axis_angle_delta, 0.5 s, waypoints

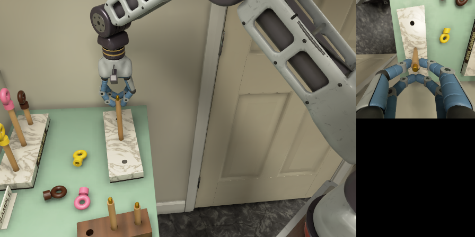R 903 84 182, 0 0 -100, 57 82 0, 11, tips 18 -13 146, 18 13 146, -18 6 143, -18 -6 143. Base. Camera 261 481 758, 52 -54 -66, -68 -73 6

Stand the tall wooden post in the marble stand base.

position: -0.1 0.1 -1.0; gripper: 0.0; thumb: 0.0 1.0 -0.5; index: 0.0 -1.5 -0.7; middle: 0.0 -0.7 -0.4; ring: 0.0 0.7 -0.4
base: 0.0 0.0 0.0
